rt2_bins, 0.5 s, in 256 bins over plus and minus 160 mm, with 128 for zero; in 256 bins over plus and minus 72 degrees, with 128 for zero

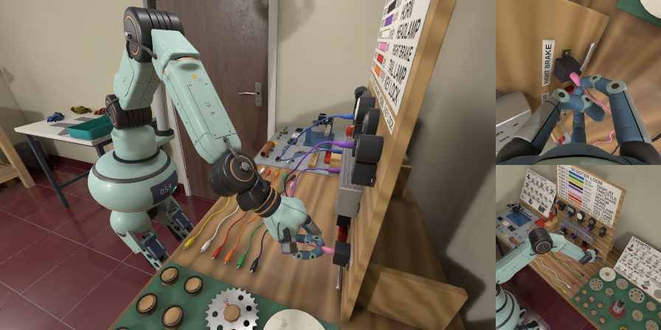R 661 -188 915, 70 19 -69, -71 20 -67, 18, tips 0 28 101, 9 6 143, -9 7 143. Base. Camera 659 -554 1305, -35 80 -48, 92 38 -4

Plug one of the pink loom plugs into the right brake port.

0 125 127 129 128 128 128 226 128 128 129 128 128 128 128 128 128 128 128 128
